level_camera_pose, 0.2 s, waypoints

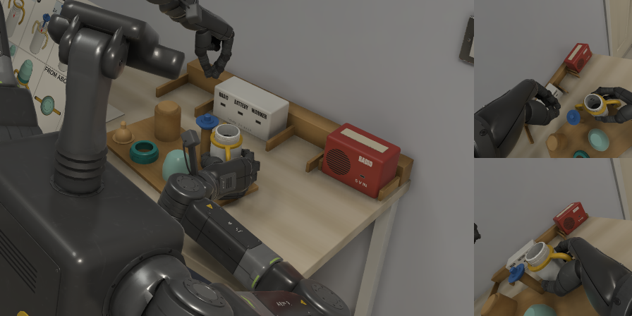R 42 881 1257, -13 31 94, 99 0 14, 51, tips 15 13 124, 21 79 125, 4 80 125, -12 80 122, -27 75 109. L 5 731 1323, 0 100 0, -88 0 -47, 0, tips 15 -42 124, 24 -52 125, 7 -51 125, -9 -40 62, -21 -39 56. Base. Camera 957, 4 57 82, 100 -7 0
R511720564487531594599500514051t500500500i500500500m500500500r500500500l500500500 L501683581500600500412500453000t500500500i500500500m500500500r500500500l500500500 B500500500

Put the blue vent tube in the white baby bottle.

R511720564487531594599500514036t500529493i500485498m500488497r500496500 L501693581500600500412500453020t500514500i501486501m500485500r499499503l500500502
